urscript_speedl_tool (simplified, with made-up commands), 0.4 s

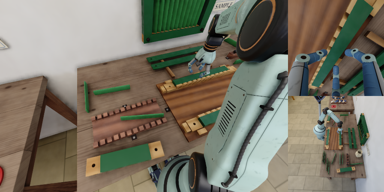R 323 435 493, 4 100 4, -30 -3 95, 54, tips 0 -34 147, 30 18 146, -31 18 147. Base. Head -20 54. Camera 520, 0 81 58, 100 0 0

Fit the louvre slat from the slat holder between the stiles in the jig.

speedl(in_tool([0.242, -0.087, -0.016, 0.02, 0.02, 0.16]), a=5)
rq_move(194)
set_thumb([0.000, 0.015, -0.001])
set_index([-0.011, -0.008, 0.000])
set_middle([0.010, -0.005, 0.000])
set_base([0.000, 0.000, 0.000])
set_head([0.00, 0.00])
